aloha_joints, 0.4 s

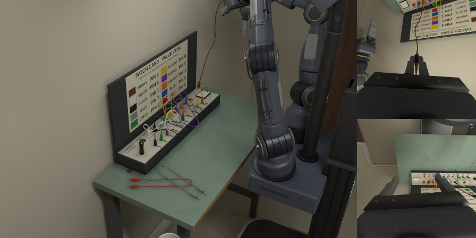R joints -40 8 -40 66 -16 108 -9, 392 -308 463, -1 0 -100, -10 100 0, 100. L joints -46 16 23 63 -45 78 33, 403 -63 613, 70 -33 -63, 42 91 0, 11. Torso joints 517. Base. Camera -248 1397 1110, 43 -73 -53, -86 -51 0
[-0.798, 0.275, 0.403, 1.104, -0.784, 1.362, 0.584, 0.10, -0.705, 0.139, -0.694, 1.150, -0.272, 1.885, -0.165, 0.91, 0.517, 0.000, 0.000, 0.000]

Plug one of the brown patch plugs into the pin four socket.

[-0.773, 0.081, 0.398, 1.534, -0.742, 1.212, 0.762, 0.00, -0.704, 0.141, -0.694, 1.149, -0.271, 1.884, -0.166, 0.91, 0.517, 0.000, 0.000, 0.000]
